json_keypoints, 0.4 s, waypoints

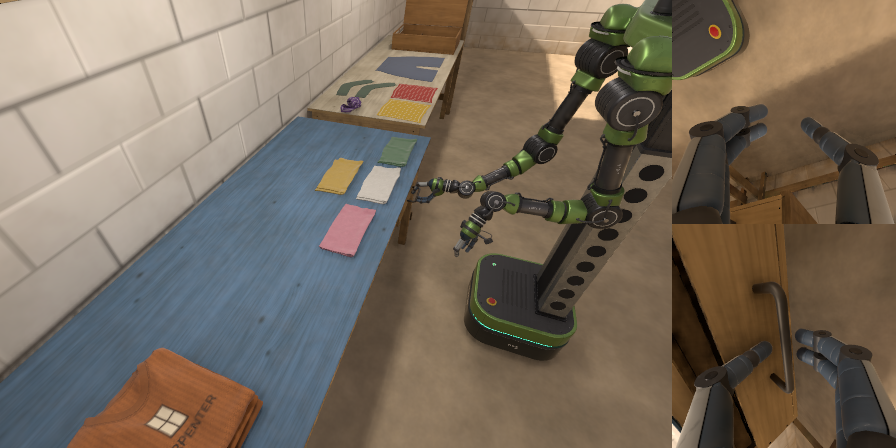R 628 -27 697, 77 -1 -64, -64 1 -77, 25, tips 0 -22 145, 12 20 146, -12 21 146. L 381 320 732, 9 0 -100, 50 86 4, 36, tips 0 28 146, 12 -26 147, -12 -26 146. Base. Camera 479 1375 1725, 29 -69 -67, -93 -37 -2
{"right": {"points": [535.7, -26.5, 773.9, 642.4, -27.4, 714.6, 613.2, -27.1, 679.6], "thumb": [0.0, -21.8, 145.1], "index": [11.5, 20.4, 146.4], "middle": [-11.5, 21.1, 146.2]}, "left": {"points": [370.4, 320.6, 851.2, 395.0, 344.7, 732.8, 366.6, 295.9, 730.5], "thumb": [0.0, 27.6, 145.7], "index": [11.5, -26.0, 146.6], "middle": [-11.5, -26.1, 146.4]}, "base": [0.0, 0.0, 0.000]}

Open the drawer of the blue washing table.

{"right": {"points": [535.3, -26.4, 774.2, 638.1, -27.2, 710.1, 616.8, -27.0, 684.6], "thumb": [0.0, -15.5, 145.1], "index": [11.5, 12.8, 146.5], "middle": [-11.5, 15.0, 146.2]}, "left": {"points": [370.3, 320.6, 851.3, 395.1, 344.8, 732.9, 366.5, 295.6, 730.5], "thumb": [0.0, 27.5, 145.7], "index": [11.5, -26.8, 146.4], "middle": [-11.5, -25.8, 146.4]}, "base": [0.2, -0.2, 0.000]}
